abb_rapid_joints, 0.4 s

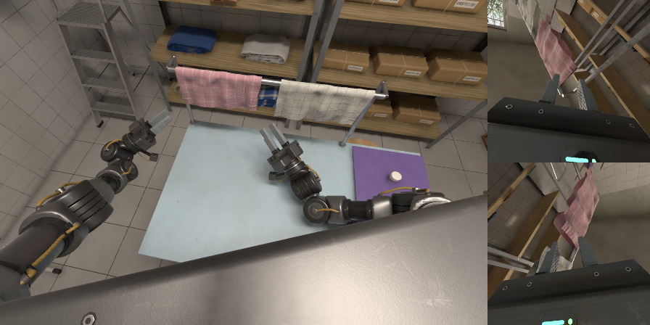R joints 19 34 -80 88 64 19 -118, 521 -179 177, 82 39 41, -53 79 31, 35. L joints 43 10 -68 18 42 80 -77, 651 131 169, 32 -88 34, 93 23 -28, 35. Torso joints 862. Base. Head -12 60. Camera 115 -14 721, 49 -10 -87, -21 -98 0
T_ROB_R: MoveAbsJ [19.2,33.7,-79.8,88.2,64.3,19.0,-117.7], vmax, fine, tool0;
T_ROB_R: g_MoveTo 35.4;
T_ROB_L: MoveAbsJ [43.0,10.4,-68.1,18.5,42.1,80.1,-77.2], vmax, fine, tool0;
T_ROB_L: g_MoveTo 34.8;
Set_torso [861.9];
Set_base [0.0,0.0,0.0];
Set_head [-12.0,60.0];

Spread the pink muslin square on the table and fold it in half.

T_ROB_R: MoveAbsJ [22.9,31.7,-78.7,87.4,60.9,15.7,-118.0], vmax, fine, tool0;
T_ROB_L: MoveAbsJ [44.9,7.8,-72.7,18.6,45.5,74.6,-74.2], vmax, fine, tool0;
Set_head [-12.1,59.9];
